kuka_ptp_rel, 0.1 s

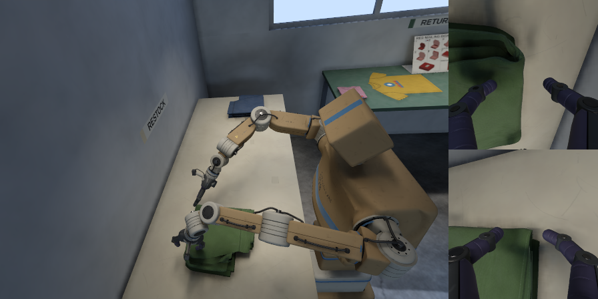R joints 107 14 -121 69 -37 2 -110, 639 -129 896, 55 27 -79, -4 -94 -35, 52, tips 0 -35 146, 0 34 147. L joints 101 -12 -145 21 -38 45 -27, 652 104 897, 36 -19 -91, 93 0 37, 62, tips 0 35 146, 0 -44 147. Torso joints 421. Base. Camera 382 604 1790, 10 -77 -63, -99 -3 -11

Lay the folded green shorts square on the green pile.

R: PTP_REL {A1 0.52, A2 0.19, A3 0.16, A4 0.36, A5 -0.39, A6 0.17, A7 0.13}
R: GRIP(52.4)
L: PTP_REL {A1 0.50, A2 0.10, A3 0.03, A4 0.19, A5 -0.21, A6 0.31, A7 -0.08}
L: GRIP(53.3)
